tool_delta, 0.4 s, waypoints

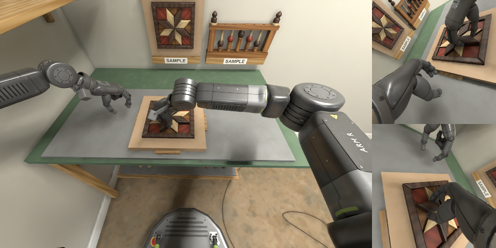R -87 450 370, -1 100 -1, -69 0 72, 32, tips 15 22 125, 24 69 125, 7 69 125, -10 43 56, -22 42 51. L -269 413 415, 0 100 0, -71 0 -70, 42, tips 15 -18 125, 24 -75 125, 7 -76 126, -10 -40 66, -21 -39 60. Base. Head 1 47. Camera 517, 0 78 62, 100 0 0

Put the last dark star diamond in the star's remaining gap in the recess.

R500500473500500500508t500496500i500505500m500506500r500499501l500500501 L500500500500501499499t500500500i500500500m500500500r500500500l500500500 B499500500
